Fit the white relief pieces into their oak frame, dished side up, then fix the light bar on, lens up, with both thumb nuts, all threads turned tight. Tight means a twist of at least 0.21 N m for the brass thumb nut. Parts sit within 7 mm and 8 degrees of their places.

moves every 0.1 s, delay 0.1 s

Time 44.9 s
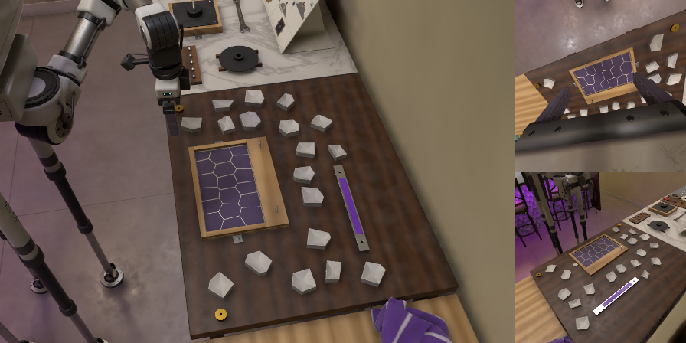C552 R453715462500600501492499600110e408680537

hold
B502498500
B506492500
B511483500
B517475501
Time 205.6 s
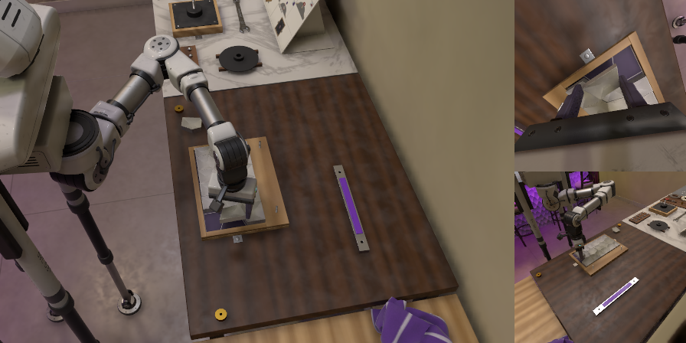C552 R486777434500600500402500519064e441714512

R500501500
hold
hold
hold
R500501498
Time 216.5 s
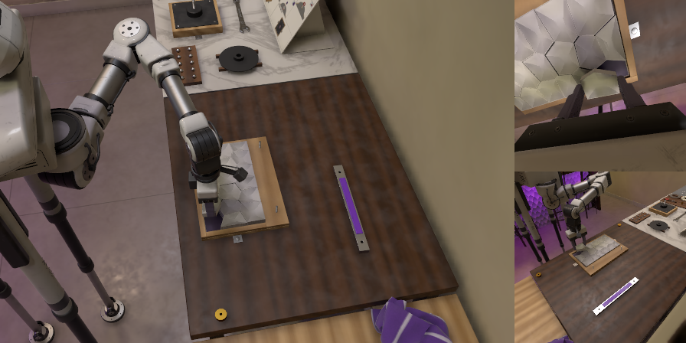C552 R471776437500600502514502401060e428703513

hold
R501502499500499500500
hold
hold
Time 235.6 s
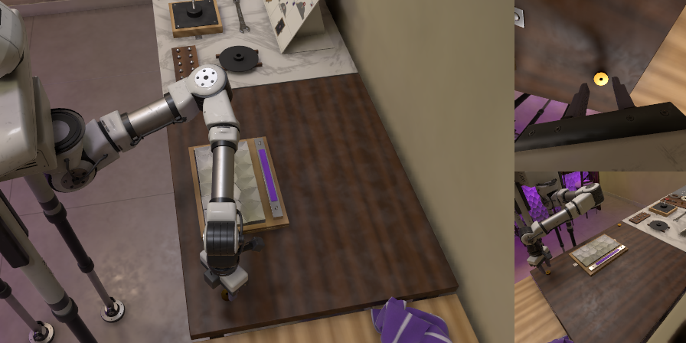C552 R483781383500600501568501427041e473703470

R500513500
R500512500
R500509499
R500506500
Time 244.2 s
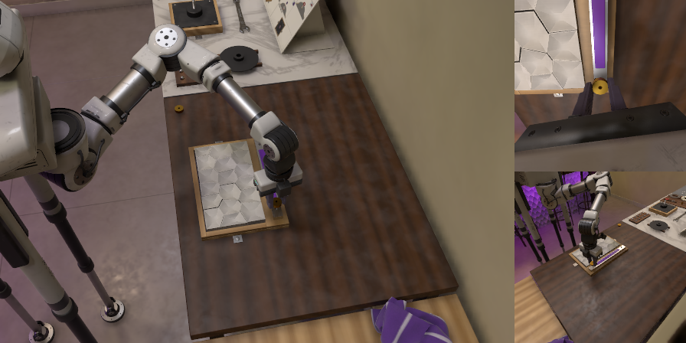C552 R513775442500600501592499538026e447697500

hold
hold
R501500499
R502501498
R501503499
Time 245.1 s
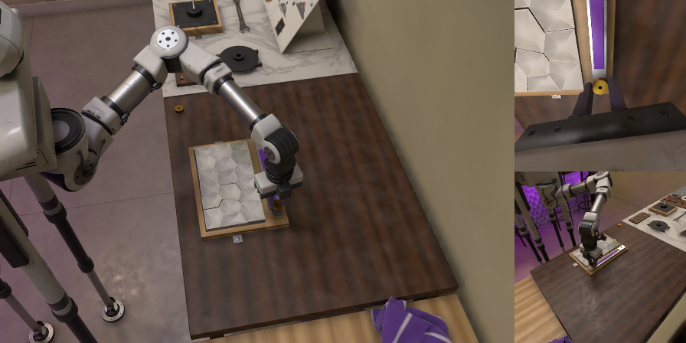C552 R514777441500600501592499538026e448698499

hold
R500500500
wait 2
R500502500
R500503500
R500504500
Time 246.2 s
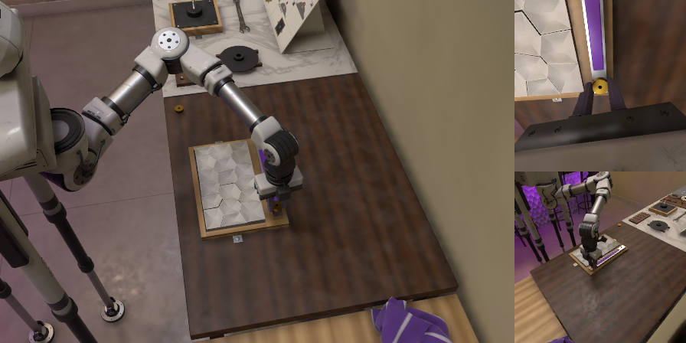C552 R513778441500600501598500517025e448700500

R501503500500562499500
R501503500499562499500
R501503500499563499500
R501503500499563499500
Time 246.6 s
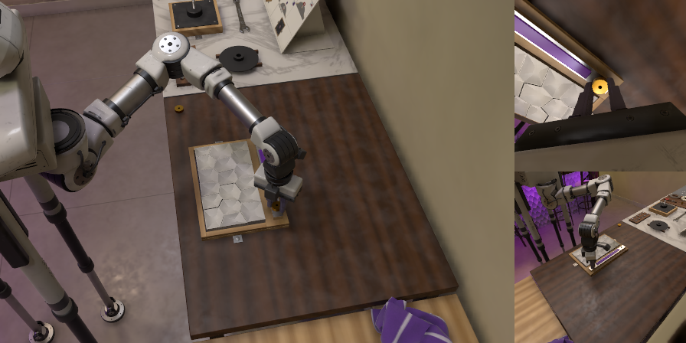C552 R513778441501600501577500436025e448705502

R501503500499562499500
R501503499499562499500
R501502499498562499500
R501502499498563499500
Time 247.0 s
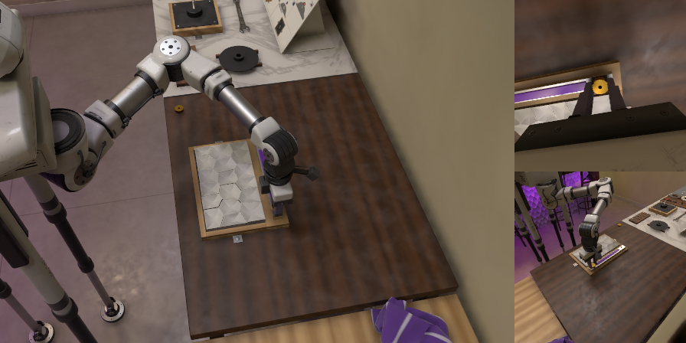C552 R513778441501600501500501400025e448708502

R501502499498563500500
R501502499498563500500
R501502499498562500500
R501502499498562500500
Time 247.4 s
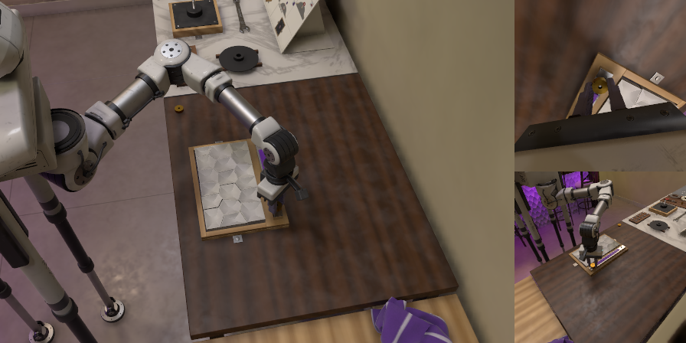C552 R513778441500600500423500436025e448711503

R501502498499562500500
R501502498499563500500
R500502499499563500500
R500502499499562500500
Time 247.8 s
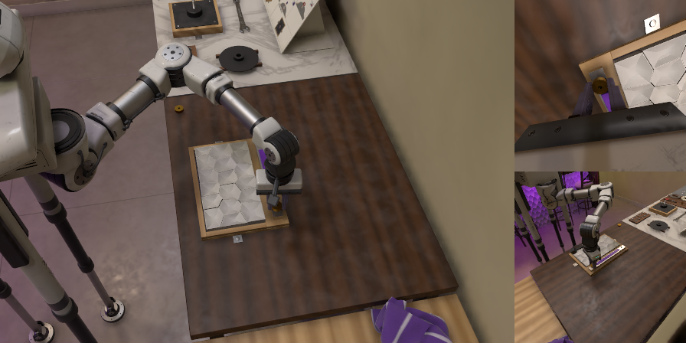C552 R513778441499600500402499518025e449714503

R500502499499562500500
R500502499499563500500
R500502499499563500500
R500502499499562500500
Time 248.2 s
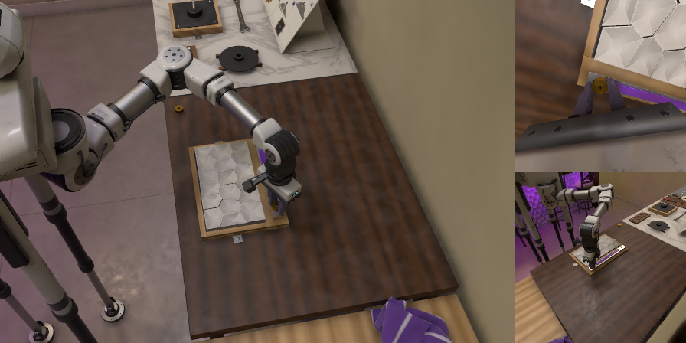C552 R514778441499600501451498587025e449715503

R500502499499562500500
R500502499499563500500
R500502499499559500500
R500502500499538501500
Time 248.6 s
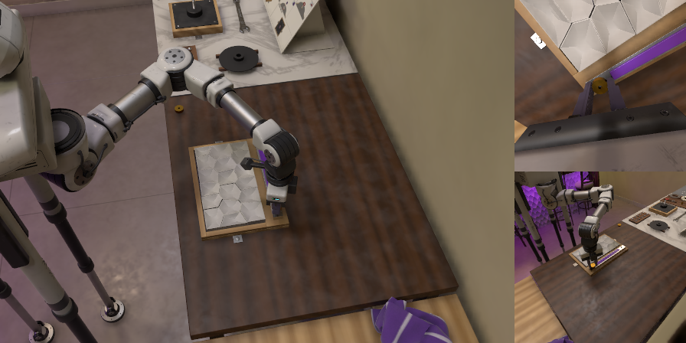C552 R514778441500600502536498593025e449716503

R500502500499515501500
hold
R500502500499501500500
hold
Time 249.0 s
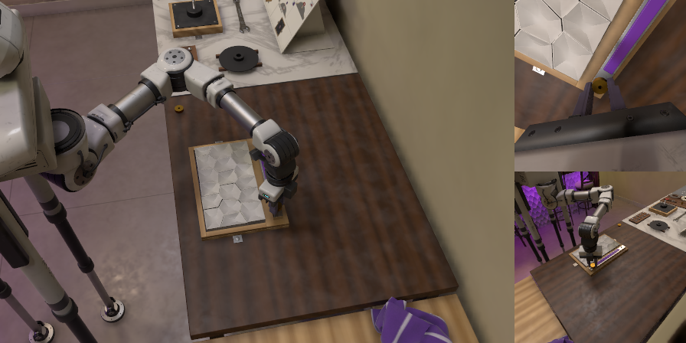C552 R514778441500600502556498583025e449717503

hold
R500502500499500500510
hold
hold
hold
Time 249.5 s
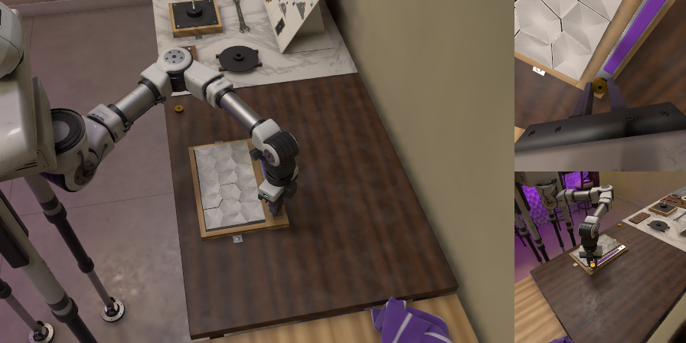C552 R514779441500600501556499583036e449717503

R500500500500496501500
R500499500500476501500
R500500500500455500500e500501500
R500500500500443500500
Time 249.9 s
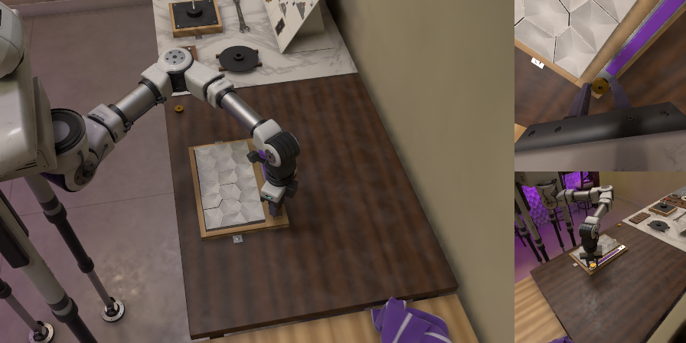C552 R514779441499600501528499596035e449717503

R500500500500441501500
R500499500500441501500
R500499500501441501500
R500500500501440500500
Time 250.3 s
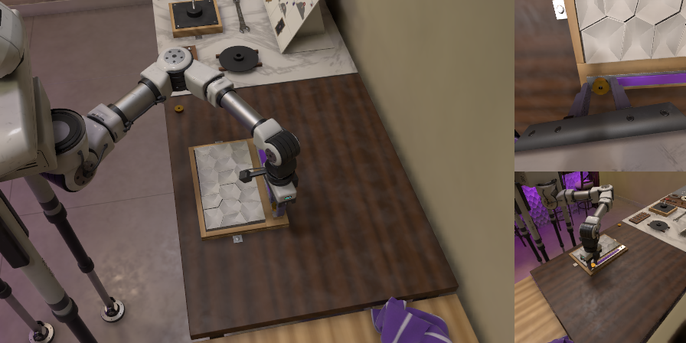C552 R513779441499600500447499585035e449715503

R500500500500440500500e499500501
R499500500500440500500
R499500500500441501500
R500500500500441501500
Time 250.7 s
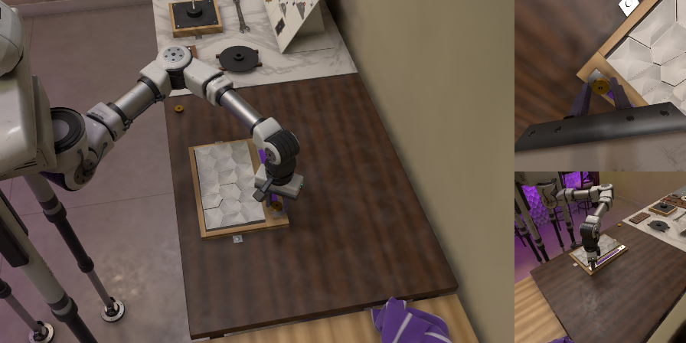C552 R513779441499600499401499516035e449714503

R500500500500441500500
R500499500500440500500
R500499500500440501500
R500499500500441501500
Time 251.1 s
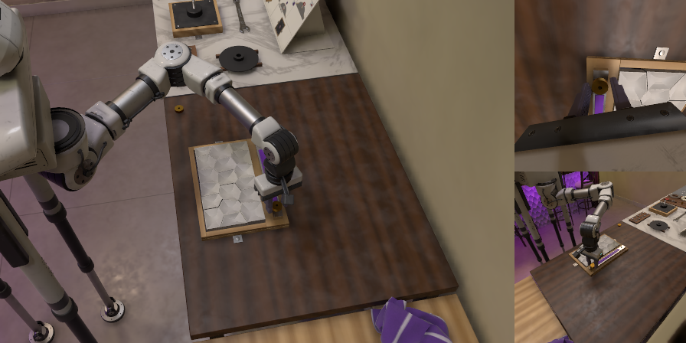C552 R513778441500600499423499437035e448711503

R500500500501441501500
R500500500501441500500
R500500500501441500500
R500500500500440500500
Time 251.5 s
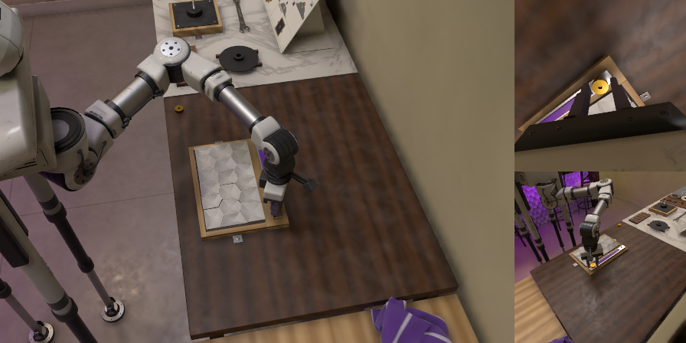C552 R513778441501600500495500400035e448708503

R500499500500440501500
R500499500500441501500e500494498
R500500500500441500500
R500500500501440500500
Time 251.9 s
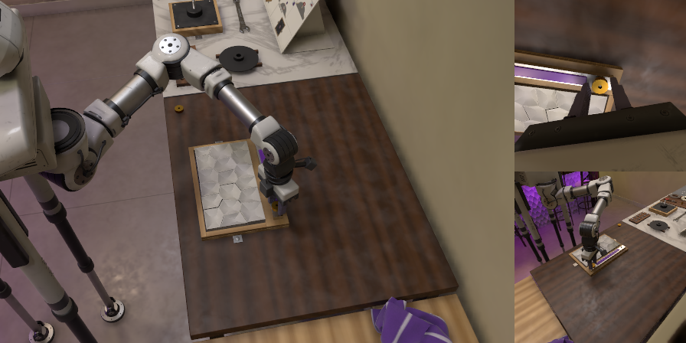C552 R513778441501600500572499430035e448705502

R500499501501440501500
R500499500500441501500
R500500500500445500500
R499500500500464500500
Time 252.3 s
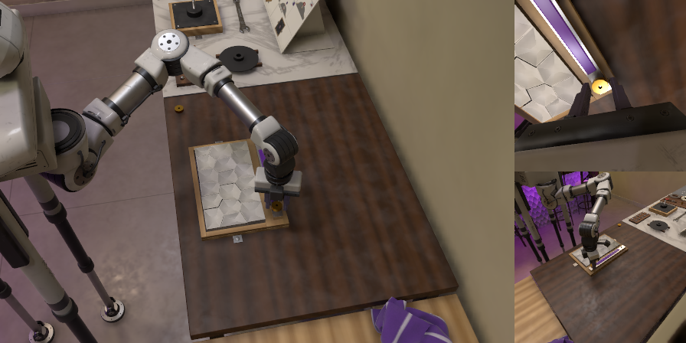C552 R513778441501600501600499506035e448700500

R500500500500485500500
hold
R500500500
R500500500500501500465
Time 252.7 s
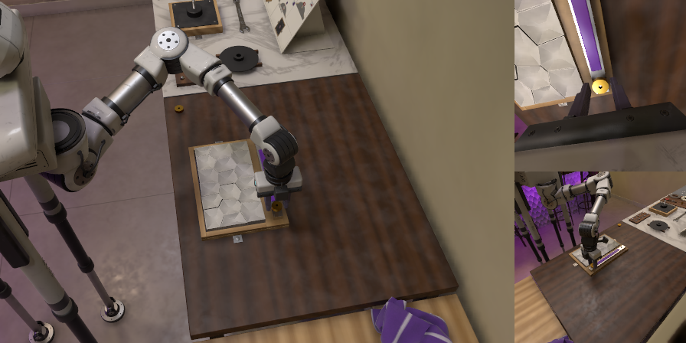C552 R513778441501600501598499519035e448699500

hold
R500500500
hold
hold
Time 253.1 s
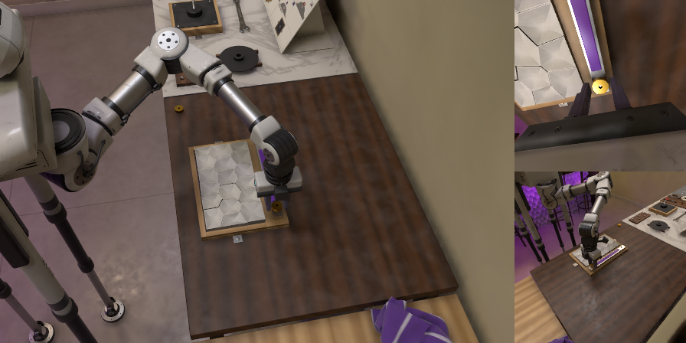C552 R513778441501600501598499518026e448699500

hold
R499500500500504500500
R499500500500523500500
R499500500500545500500e500512504
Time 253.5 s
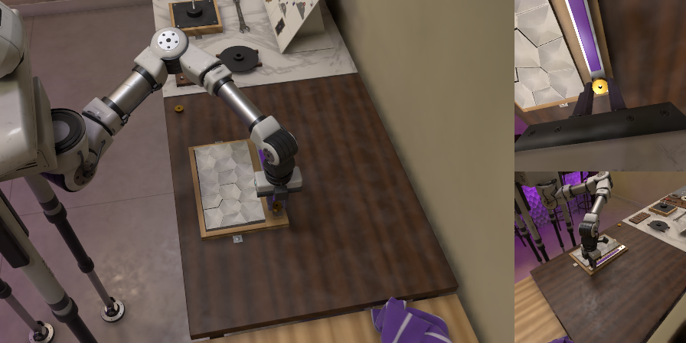C552 R513778441501600501600499506025e448700500

R499500501500557500500
R500500501500560500500
R500500501500560499500
R500500501499560499500
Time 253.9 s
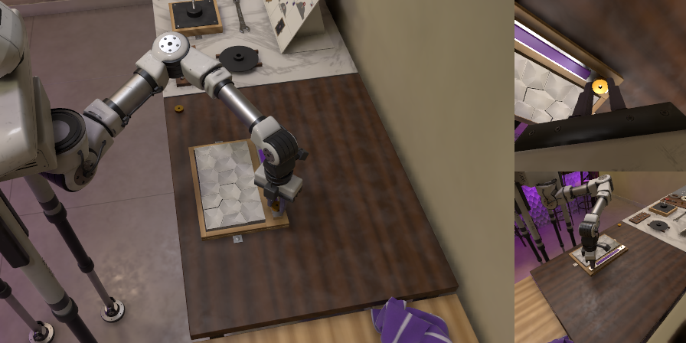C552 R513778441501600501573500431025e448705502

R500500501499560499500
R500500501499560499500
R501500501499560499500
R501500501499560500500
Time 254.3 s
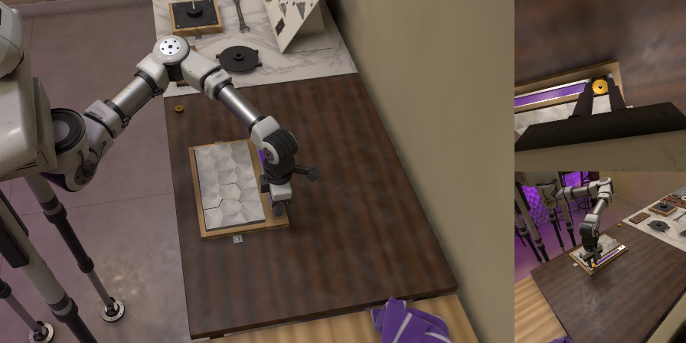C552 R513778441501600500496500400025e448708503

R501500501499559500500
R501500501499559499500
R501500501499560499500
R501500500499560499500
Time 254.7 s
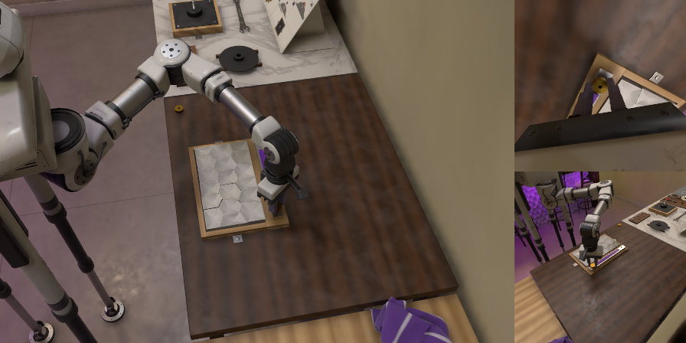C552 R513778441500600499423499437025e448711503

R501500500499560499500
R501500500499559499500
R501500500500559499500
R501500500500560499500
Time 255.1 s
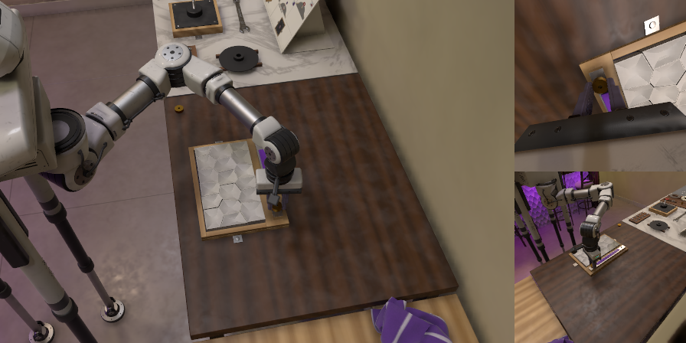C552 R513778441499600499401499516025e448713503

R501500500500560499500
R501500500499560499500
R501500500499559499500
R501500499499559499500
